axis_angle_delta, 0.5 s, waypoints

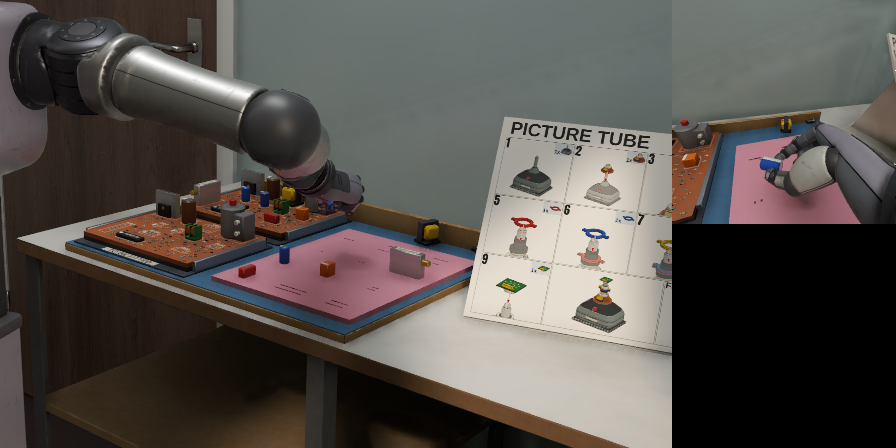R 445 -359 104, 61 37 -70, 52 -85 1, 5, tips 13 26 104, 13 50 105, 6 37 55, -8 34 49. Base. Camera -1088 -855 550, 91 29 -28, 31 -95 3

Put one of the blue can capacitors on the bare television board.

position: -0.4 9.2 3.4; rotation: -0.54 0.58 0.61 34.9; gripper: 0.0; thumb: 0.1 0.9 -0.3; index: 0.2 -1.0 -0.2; middle: 0.0 0.1 -0.1; ring: 0.0 0.1 -0.1
base: 0.0 0.0 0.0
